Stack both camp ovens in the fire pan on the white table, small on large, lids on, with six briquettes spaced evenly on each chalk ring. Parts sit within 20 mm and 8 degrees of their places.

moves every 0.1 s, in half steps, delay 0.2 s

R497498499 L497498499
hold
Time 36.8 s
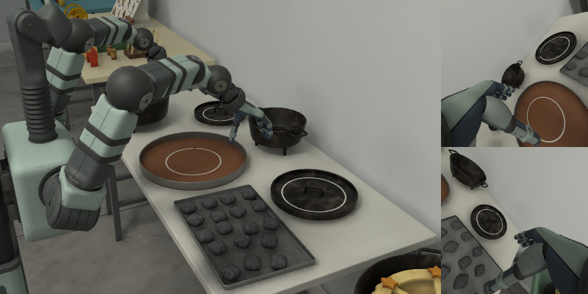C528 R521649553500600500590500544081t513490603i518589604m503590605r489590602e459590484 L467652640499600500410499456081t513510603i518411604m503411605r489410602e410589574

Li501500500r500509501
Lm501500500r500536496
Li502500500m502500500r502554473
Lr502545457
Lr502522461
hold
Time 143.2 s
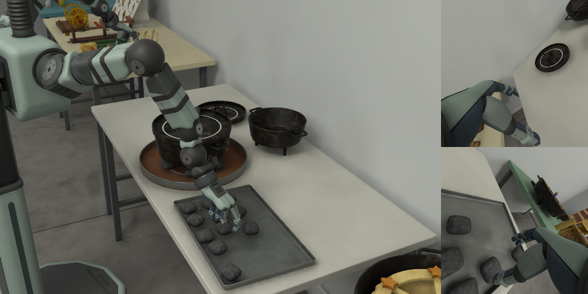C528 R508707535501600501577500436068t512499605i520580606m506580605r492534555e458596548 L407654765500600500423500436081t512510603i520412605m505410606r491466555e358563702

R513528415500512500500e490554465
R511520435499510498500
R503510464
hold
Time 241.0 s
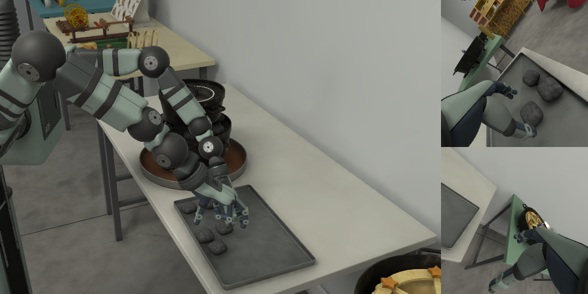C528 R505660475501600500600499499081t512490603i520588605m505589605r491534556e423568467 L505717556499600500451499587068t513501604i520421605m505420605r492466555e455614601

L499500503
L500500506
L499500509
hold
hold
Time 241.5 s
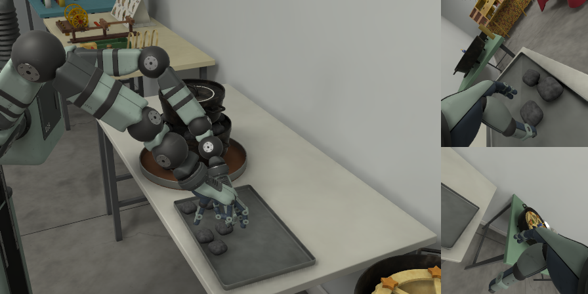C528 R505660475501600500600499499081t512490603i520588605m505589605r491534556e423568467 L505717556499600500451499587068t513501604i520421605m505420605r492466555e455615601

hold
L500512500t500496500i500502500m500502500
L501526502500502500500t500493500i500505500m500506500
L501536502t500490500i500509500m500509500
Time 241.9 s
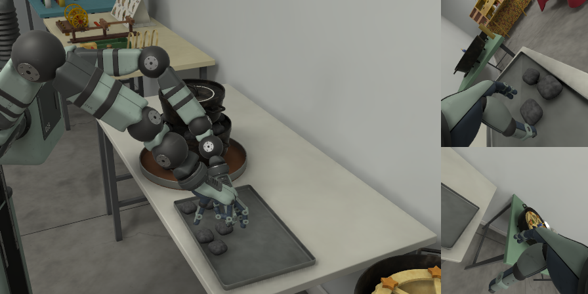C528 R505660475501600500600499499081t512490603i520589605m505589605r491534556e423568467 L505717557499600500451499587068t513501604i520421605m505420605r492466555e455615602

L501536502t500489500i500510500m500511500
L498530501t500489500i500511500m500511500
L496518501t500496500i500501500m500502500
L496508501t500490499i499504500m500504499r500500499
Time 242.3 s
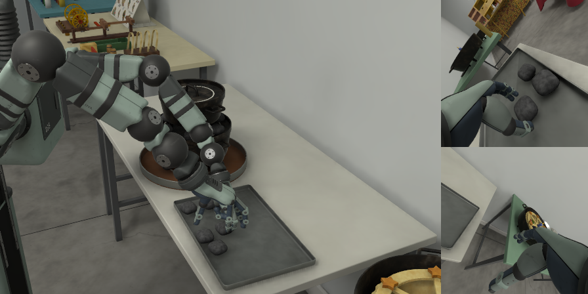C528 R505660475501600500600499499081t512490603i520589605m505589605r491534556e423568467 L506724557499600500452499588051t513492604i520429605m505429605r492466555e455622601

Lt501483497i499507499m500507498r500500497
Lt501480497i499510499m500510498
hold
Lt502481496i499511498m500510498r500500498
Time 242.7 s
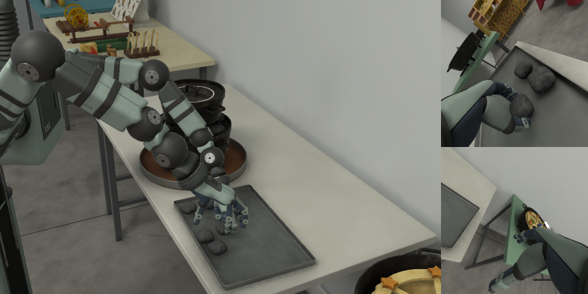C528 R504660475501600500600499499081t512490603i520588605m505589605r491534556e423568467 L505726557499600500452499588040t512486604i520433605m505433605r492466554e455624601

Lr500500498
Lr500500498
L499498503
L498476505t501480496r500499498
L497448510500498500500
L496420523500494500500
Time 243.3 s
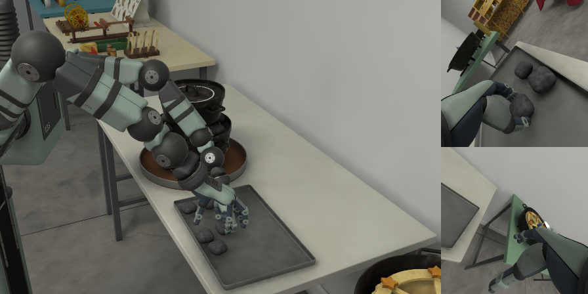C528 R505660475501600500600499499081t512490603i520588605m505589605r491534556e423568467 L506726557499600500452499588039t513486604i520434605m505434605r492466550e455624601

L494406539500492500500r500499498e493414537
L494402556500488500500e486412546
L495408569498484501500
L495414578498482501500
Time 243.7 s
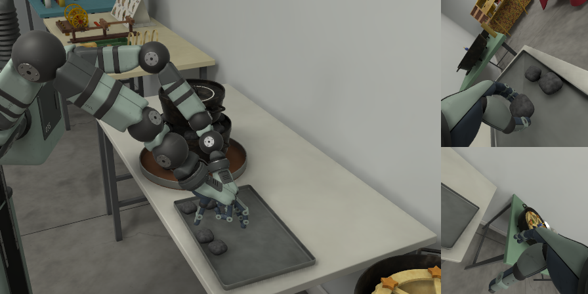C528 R505660475501600500600499499081t512490603i520588605m505589605r491534556e423568467 L506712562499600501449499586039t512486604i520434605m505434605r492465548e454609605

L495418579500482500500t502481496i500509499m500509498
L494418582500482500500
L492420583500482500500
L490420582500482500500
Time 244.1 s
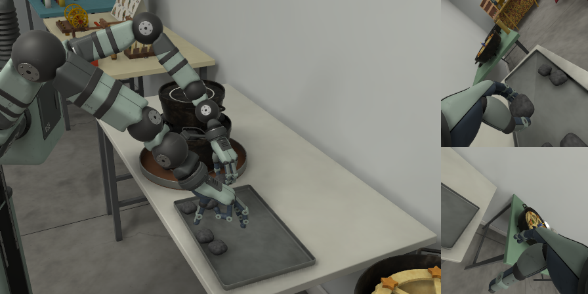C528 R505660475501600500600499499081t512490603i520588605m505589605r491534556e423568467 L505694577500600500439500579039t513486604i520434605m505434605r492464547e449592616

L490420582501482502500
L490420582501480502500t501482496
L487422581500480500500m499508498
L485420581500480500500t502482496
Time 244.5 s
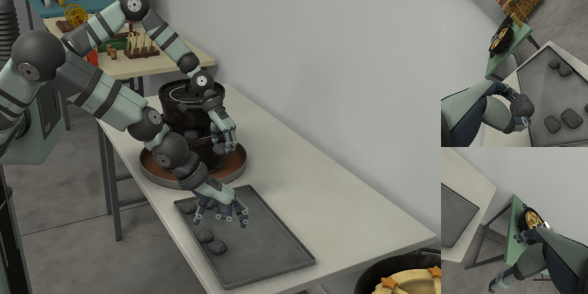C528 R505660475501600500600499499081t512490603i520589605m505589605r491534556e423568467 L504677595499600500429499570039t513486604i521434605m506434605r492464547e439579626

L483422582500480500500
L482426583500480500500
L479432588502480499500
L475442594503478501500
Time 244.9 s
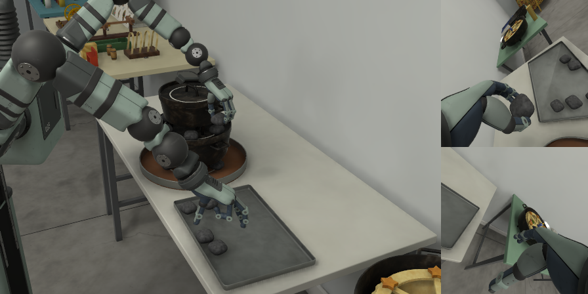C528 R505660475501600500600499499081t512490603i520589605m505589605r491534556e423568467 L502660612500600500419500559039t513485604i521434605m505434605r492464547e426569633

L473454599501474502500
L468470603500472500500
L467482606500474500500
L463492606500474500500
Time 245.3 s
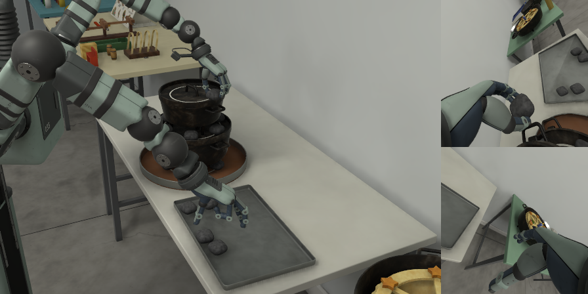C528 R505660475501600500600499499081t512490603i520588605m505589605r491534556e423568467 L498648632499600501410499544039t513485604i521434605m505434605r492464547e415564639

L459498607500472500500
L456500606500472500500
L455502602502472499500
L451510599502474499500e483508517
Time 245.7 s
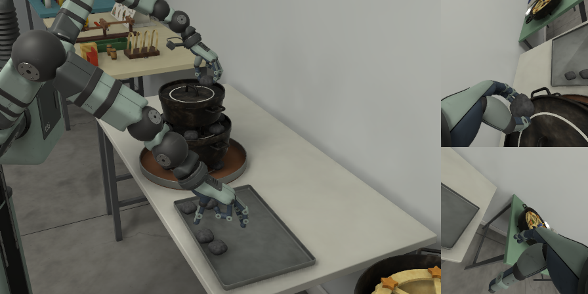C528 R505660475501600500600499499081t512490603i520588605m505589605r491534556e423568467 L491646655499600500403499526039t513485604i521434605m505434605r492464547e406564646

L453520592500476500500e501508508
L464536572500480500500e521512504
L476550548500486500500e534518504
L486550525500492500500e536520503
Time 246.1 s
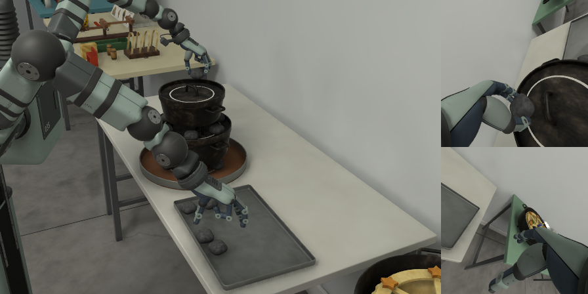C528 R504660475501600500600499499081t512490603i520588605m505589605r491534556e424568467 L482648676500600500400500507039t513485604i521434605m505434605r492464547e402565650

L493538509
L496520501
L495506498502500499500
hold
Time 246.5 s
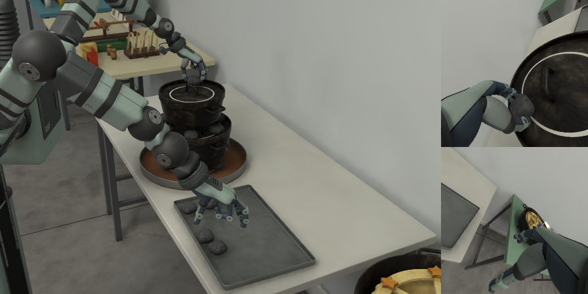C528 R505660475501600500600499499081t512490603i520588605m505589605r491534556e424568467 L479658683499600500400499500039t513485604i521434605m505434605r492464547e408569651

hold
L499498498t500486497i499507499m500507499
Lt500495500i500502500m500502500
Lt500501500i500499500m500499500
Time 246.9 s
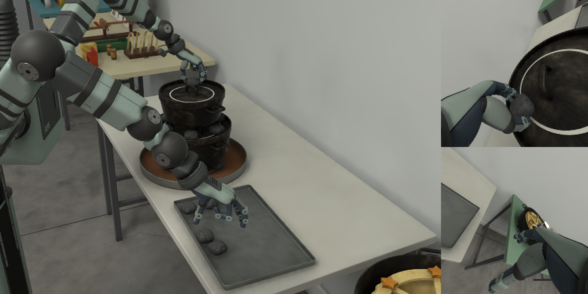C528 R504660475501600500600499499081t512490603i520588605m505589605r491534556e423568467 L478659683500600501400500500039t513485604i521434605m505434605r492464547e408569651

hold
Li500499500m500499500
L499492496t500501500i500499500m500499500
L497468488500502500500t500503500i500497500m500497500
L498444475500506500500t500508500i500494500m500494500r500501502e496470467
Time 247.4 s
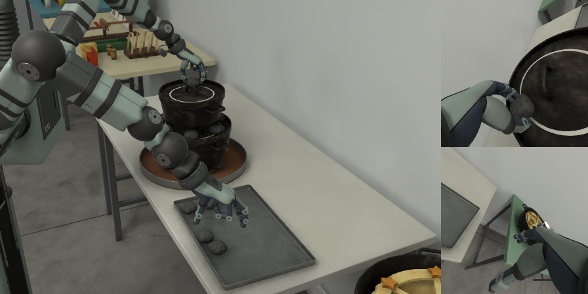C528 R505660475501600500600499499081t512490603i520589605m505589605r491534556e423568467 L478659683500600501400500500043t513488605i520432605m505433605r492464547e408569651

L498440441500514500500t500510500i500491500m500491500r500501504e512460444
L498454408500522500500t500511500i500490500m500489500r500500505e517458431
L498476389500526500500m500493500r500501505e513466436
L501492383500528500500i499498500r500501504
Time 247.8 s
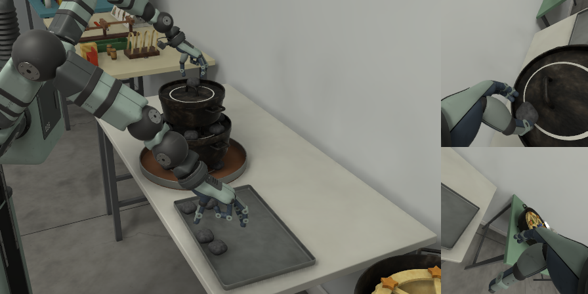C528 R505660475501600500600499499081t512490603i520588605m505589605r491534556e423568467 L478650678500600501400500505055t513494605i521426605m505427605r492465549e408563644

L499502384500528500500r500501503
L500504386500528500500
L499504384500528500500r500500501
L499504384498526501500r500500501
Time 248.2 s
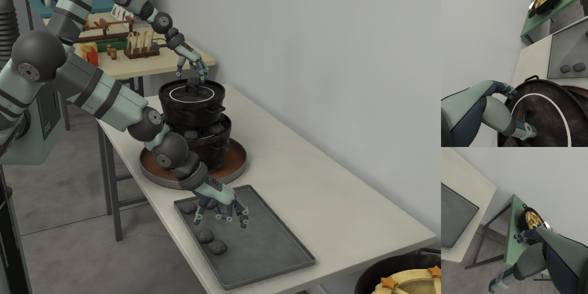C528 R505660475501600500600499499081t512490603i520588605m505589605r491534556e424568467 L479647654500600501403499524069t513501605i520420605m505420605r492466554e409557631

L499508384498526501500
L500516386500528500500
L500532392500526500500
L498546399500524500500
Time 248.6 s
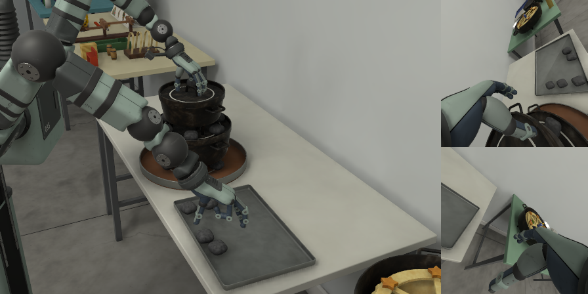C528 R505660475501600500600499499081t512490603i520589605m505589605r491534556e423568467 L478649630499600501409499542069t513501605i520421605m505420605r492466555e411554621

L498564410500522500500
L498578421499520498500
L497592434497516499500
L498598447498512501500e576562502
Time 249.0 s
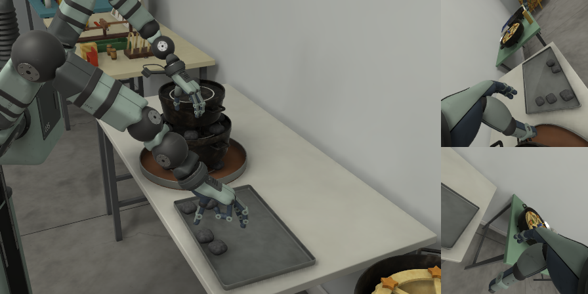C528 R505660475501600500600499499081t512490603i520588605m505589605r491534556e424568467 L478659608499600502419498558069t513501605i520421605m505420605r492466555e418556614

L499602455500510500500e577572504
L500606461500510500500e575580500
L497608465499510498500e571590495
L497608467499508498500
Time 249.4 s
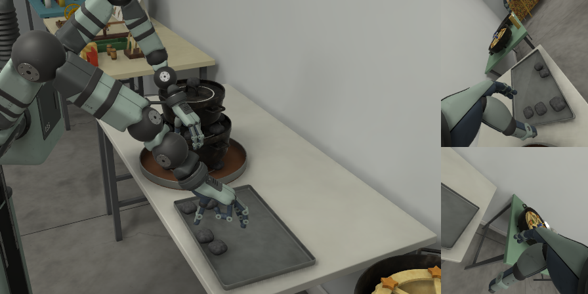C528 R505660475501600500600499499081t512490603i520588605m505589605r491534556e423568467 L478679595499600501425499566069t513501605i520421605m505420605r492466555e434568613

L498604468500508500500
L499600470500508500500
L498586475
L498566479499504498500
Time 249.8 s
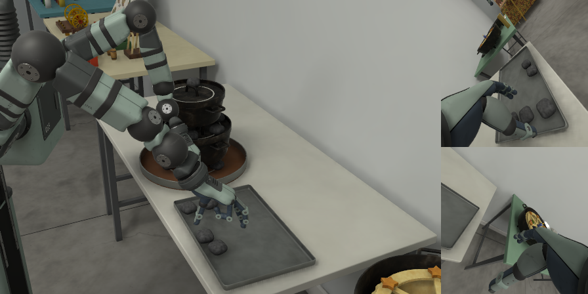C528 R505660475501600500600499499081t512490603i520588605m505589605r491534556e423568467 L478702588499600501430499571069t513501605i520421605m505420605r492466555e447587611

L497536488
hold
L498498501500500500500
hold
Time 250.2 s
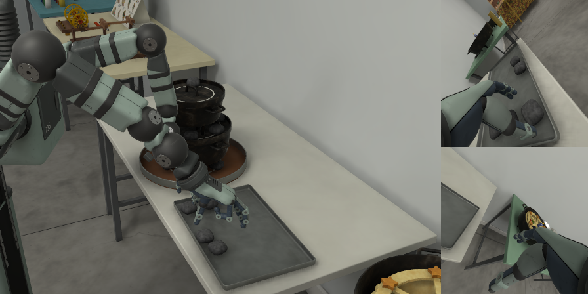C528 R505660475501600500600499499081t512490603i520588605m505589605r491534556e423568467 L478717583499600500432499573069t513501605i520421605m505420605r492466555e452601609

hold
L499512503500502500500t500498500i500501500m500501500
L497526503t500495500i500504500m500505500
L495536504500502500500t500492500i500508500m500508500
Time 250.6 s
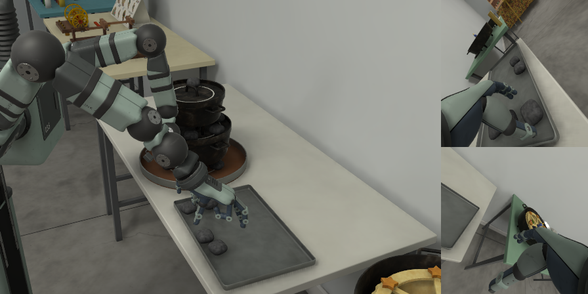C528 R505660475501600500600499499081t512490603i520588605m505589605r491534556e423568467 L477717583499600500432499573069t513501605i520421605m505420605r492466555e452601609

L496536501t500490500i500510500m500511500
L496530501t500489500i500511500m500511500
L498520501t500499500i501500500m500501500
L498510501t500492499i500503499m500504499r500500499
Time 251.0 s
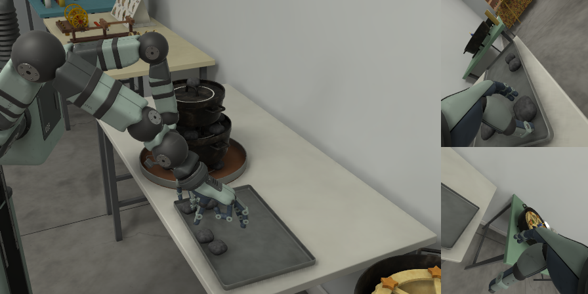C528 R505660475501600500600499499081t512490603i520589605m505589605r491534556e423568467 L477724584499600500433499574054t513494605i520428606m505428605r492466555e454608610

Lt500499500i500502500m500503500r500501500
Lt500496500i500505500m500505500r500501500
Lt500496500i500502500m500502500
Lt500487499i500504500m500504499r500499498
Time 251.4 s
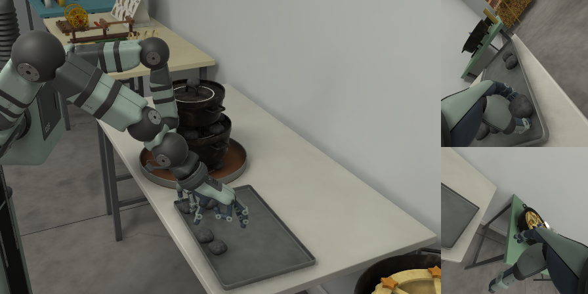C528 R505660475501600500600499499081t512490603i520588605m505589605r491534556e423568467 L477726584499600500433499574043t513488604i520433605m505433605r492467555e454611610

Lt501480496i499507499m500507498r500500497
Lt501479496i499509499m500509498
L498496501t501479495i499511498m500511497r500500498
L499474503i499512498r500500498
L500448504r500500498
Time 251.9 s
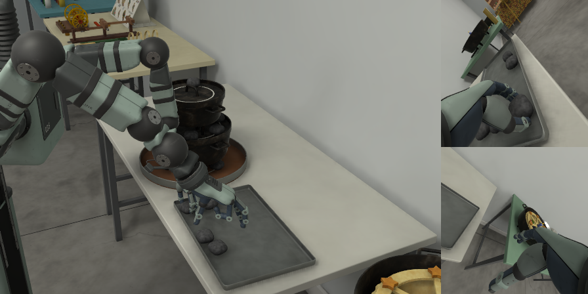C528 R505660475501600500600499499081t512490603i520588605m505589605r491534556e423568467 L477726584499600500433499574040t513486605i520434605m505434605r492467553e454610610

L499420509500496500500r500500498
L498400516500492500500
L499390524500488500500r500500498
L500390528500484500500
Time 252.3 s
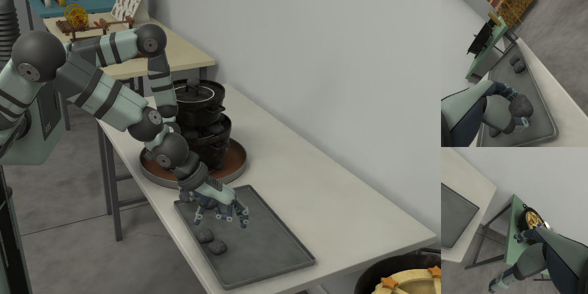C528 R505660475501600500600499499081t512490603i520588605m505589605r491534556e423568467 L477714585499600500432499573040t513486604i520434605m505434605r492467550e452601610

L502392532500482500500
L502392536500482500500r500499499
L501394540500480500500
L500394543500476500500
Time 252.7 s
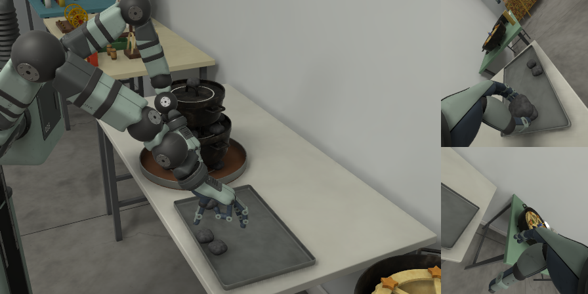C528 R505660475501600500600499499081t512490603i520588605m505589605r491534556e423568467 L478691591499600501424499565040t513486604i520434605m505434605r492467549e443580611

L500398548500474500500
L500402554500472500500t502480495i499511498r500499499
L499408561500466500500
L498418565500462500500
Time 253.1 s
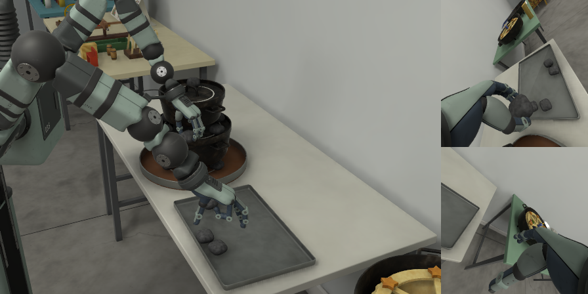C528 R505660475501600500600499499081t512490603i520588605m505589605r491534556e423568467 L479669601500600501414499550040t513486604i520434605m505434605r492466548e427562612

L497432568500462500500
L495446569500462500500
L493460568500462500500
L490470566500460500500
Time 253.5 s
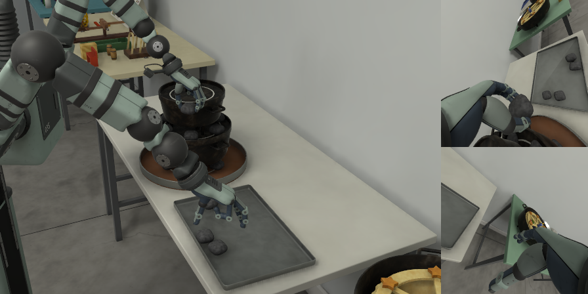C528 R505660475501600500600499499081t512490603i520588605m505589605r491534556e423568467 L479653615500600501403499525040t513486604i520434605m505434605r492465547e412553611

L488478567500460500500
L486486566502462499500
L485490564502462499500e505498485
L484494562500460500500e520504468
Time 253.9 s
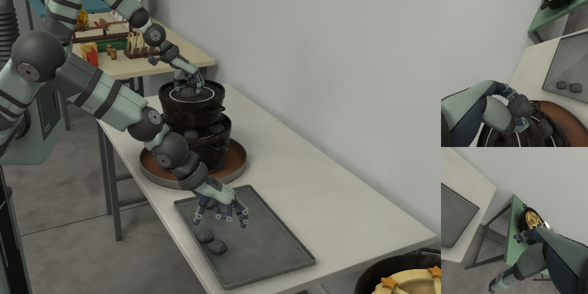C528 R505660475501600500600499499081t512490603i520588605m505589605r491534556e423568467 L478647629499600500400499496040t513486604i520434605m505434605r492465547e406550611

L482496563500460500500e531510459
L481498561500462500500e529510469
L480496562502462499500
L477498561500462500500
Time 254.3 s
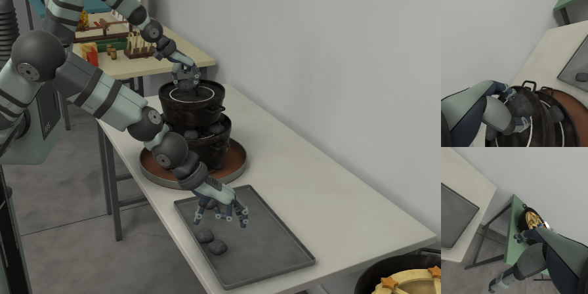C528 R505660475501600500600499499081t512490603i520588605m505589605r491534556e424568467 L475646642500600501405500468040t513486604i520434605m505434605r492465547e408551605

L473500562500460500500
L473500561500460500500
L472500559500460500500
L473504556500462500500t502480496r500499499
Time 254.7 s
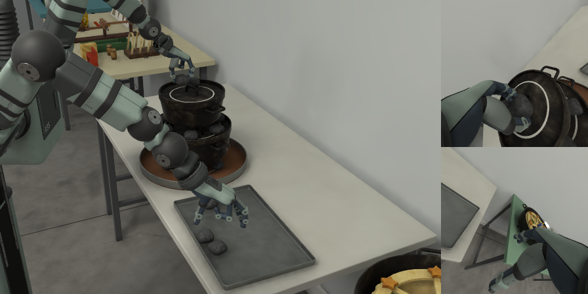C528 R505660475501600500600499499081t512490603i520589605m505589605r491534556e424568467 L470646655500600501418500443040t513486604i520434605m505434605r492465547e411551604

L471512557502462499500
L470522555502464499500
L474536547500468500500
L480548536500474500500
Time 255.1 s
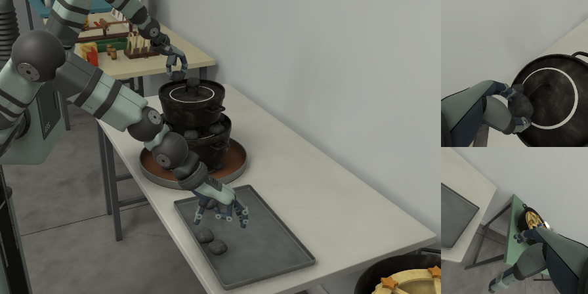C528 R505660475501600500600499499081t512490603i520589605m505589605r491534556e424568467 L465648667500600501437501422040t513486604i520434605m505434605r492464546e414553606

L487548522500486500500
L495540509500494500500
L496520501
L497506499t502481497i499509499m500509498
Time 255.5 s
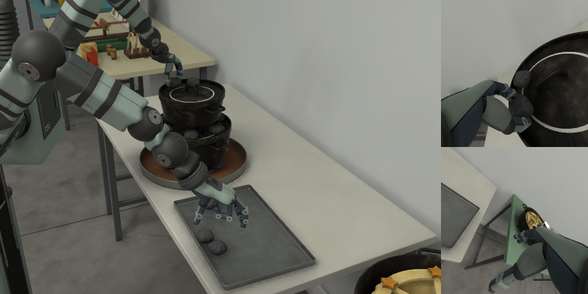C528 R505660475501600500600499499081t512490603i520588605m505589605r491534556e424568467 L462657674500600501450500414040t513487604i520435605m505434605r492464546e421557611

hold
hold
hold
Lt501481496
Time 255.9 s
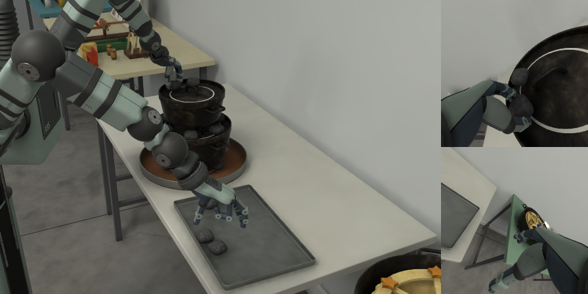C528 R505660475501600500600499499081t512490603i520588605m505589605r491534556e423568467 L462659674500600501450501413040t514486605i520434605m505434605r492464546e423559612

hold
L497500499
Lt501480496i499510499m500510498
L497500499
Lt501479495i499511498m500511497
hold
Lt501490499i500505500m500505499
L497498499t500500501i500499500m500500501
Lt500501500m500499500
Li500499500m500499500
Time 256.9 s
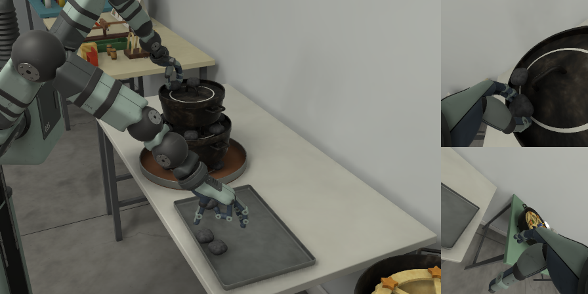C528 R505660475501600500600499499081t512490603i520589605m505589605r491534556e424568467 L462659674500600501450501413041t514487605i520434606m505434606r492464546e423559612

Lt500500499i500499500
Lt500501500i500499500m500499500
L500484496500502500500t500505500i500495500m500495500
L504456488500508500500t500509500i500493500m500492500r500501504
L509442473500518500500t499510500i500490500m500490500r500501505
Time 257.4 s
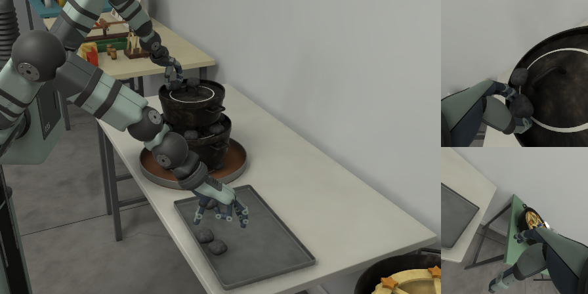C528 R505660475501600500600499499081t512490603i520588605m505589605r491534556e424568467 L462659674500600501450501413044t513489605i520432606m505432606r492464546e423559612

L514448455500530500500t499509500i500492500m500492500r500500505
L520464442500536500500r500501505
L523480439500538500500t500502500r500501504
L524492441500540500500
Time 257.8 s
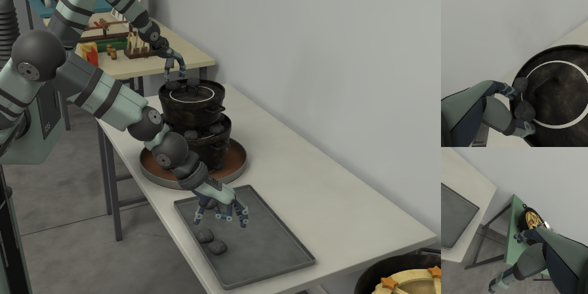C528 R505660475501600500600499499081t512490603i520589605m505589605r491534556e423568467 L464649668500600501440500420064t513499605i520422606m506422606r492465551e416554607

L524498443500540500500r500501502
L523500444499538498500
L520500442499538498500
L520500442500538500500
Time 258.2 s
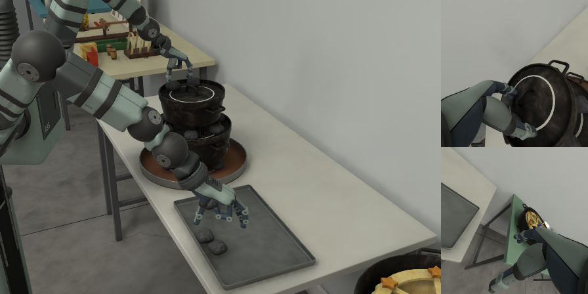C528 R505660475501600500600499499081t512490603i520588605m505589605r491534556e424568467 L469647655499600501420500440068t513501605i520421606m506421606r492466555e411552604

L522500442498538501500
L524500441500538500500
L522500442500538500500
L522500442500540500500e510504498
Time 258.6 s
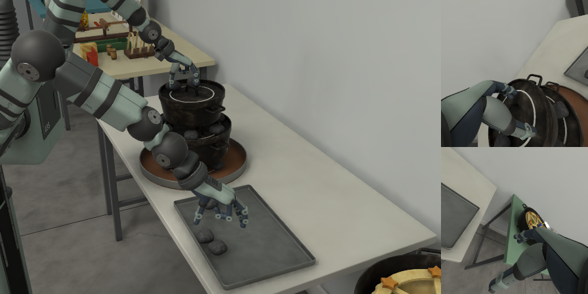C528 R505660475501600500600499499081t512490603i520588605m505589605r491534556e424568467 L474647643500600501406500465068t513501605i520421606m506421606r492466556e410551604

L522502442498540501500
L522506442498538501500
L522510442499538498500
L522514442499538498500
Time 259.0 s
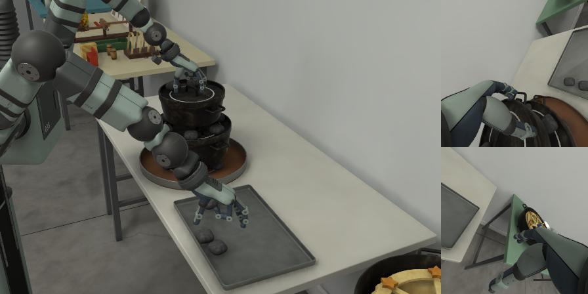C528 R505660475501600500600499499081t512490603i520589605m505589605r491534556e424568467 L479648630499600501400499493068t513501605i520421606m506421606r492466556e411552604

L520520442500538500500
L521530444500538500500
L522542442500538500500
L522554442500538500500
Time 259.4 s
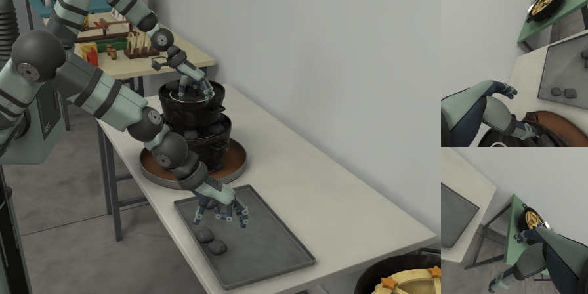C528 R505660475501600500600499499081t512490603i520588605m505589605r491534556e424568467 L484651618499600501402499521068t513501605i520421606m506421606r492466556e415554605

L523566444500538500500
L521576446499536498500
L519588449499534498500
L515596457500528500500
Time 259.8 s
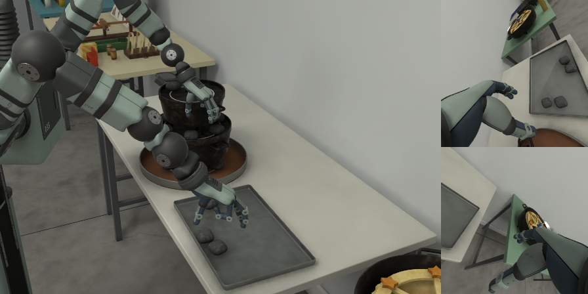C528 R505660475501600500600499499081t512490603i520588605m505589605r491534556e424568467 L489662605499600501412499547068t513501605i520421606m506421606r492466556e426561606

L511604468500522500500
L507606475500516500500
L505608481500514500500
L506606483499512498500
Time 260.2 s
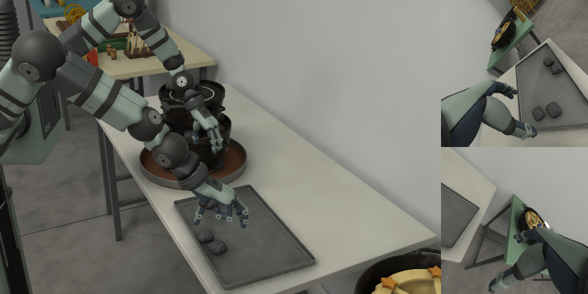C528 R505660475501600500600499499081t512490603i520588605m505589605r491534556e423568467 L492683596499600501424499565068t513501605i520421606m506421606r492466556e441576607

L504604483499510498500
L503594486500510500500
L502576488500508500500
L501550493499506498500
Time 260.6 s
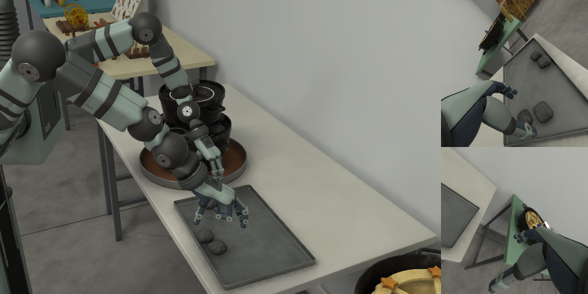C528 R505660475501600500600499499081t512490603i520589605m505589605r491534556e423568467 L493705592499600500430499572068t513501605i520421606m506421606r492466556e451595608

L499522496
hold
L498496501500500500500
hold
